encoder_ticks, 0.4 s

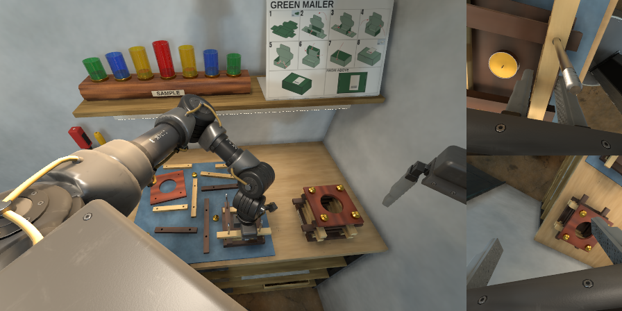R joints 147 19 -126 126 -49 36 -156, 403 -157 468, 0 0 -100, 19 98 0, 110. L joints 78 19 -117 114 -65 -22 -51, 379 151 80, 0 0 -100, -80 -60 0, 28. Torso joints 924. Base. Head 32 46. Camera 118 42 762, 59 37 -72, 53 -85 0
3718,2269,620,3479,1496,2456,273,110,2939,2270,714,3344,1305,1794,1467,28,924,0,0,2048,2410,2570

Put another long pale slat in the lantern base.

3719,2270,621,3480,1496,2456,275,110,2964,2283,725,3377,1286,1809,1510,31,924,0,0,2048,2409,2569
